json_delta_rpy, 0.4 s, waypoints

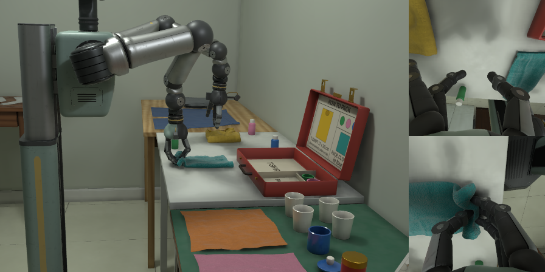R 369 79 804, 3 0 -100, -100 7 -3, 7, tips 0 -15 144, 23 -1 146, 0 9 148, -23 1 145. L 564 255 908, -5 3 -100, -5 -100 -3, 40, tips 0 30 145, 23 -103 129, 0 -28 147, -23 -102 129. Base. Camera 129 -1606 1312, 20 95 -24, 98 -20 3

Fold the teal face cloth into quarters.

{"right": {"position": {"x": 16.8, "y": -1.2, "z": 30.2}, "rotation": {"roll": 0.6, "pitch": 1.8, "yaw": 0.0}, "grip": 0.00, "thumb": {"thumb_x": 0.0, "thumb_y": 12.4, "thumb_z": -5.0}, "index": {"index_x": 0.0, "index_y": -5.5, "index_z": -2.7}, "middle": {"middle_x": 0.0, "middle_y": -11.7, "middle_z": -4.9}, "ring": {"ring_x": 0.0, "ring_y": -4.3, "ring_z": -1.8}}, "left": {"position": {"x": 0.1, "y": -0.1, "z": 0.2}, "thumb": {"thumb_x": 0.0, "thumb_y": 0.1, "thumb_z": 0.0}, "index": {"index_x": 0.0, "index_y": 0.3, "index_z": 0.3}, "middle": {"middle_x": 0.0, "middle_y": 0.1, "middle_z": 0.0}, "ring": {"ring_x": 0.0, "ring_y": -0.1, "ring_z": -0.1}}, "base": {"forward": 0.0, "left": 0.1, "turn_left": 0.0}}
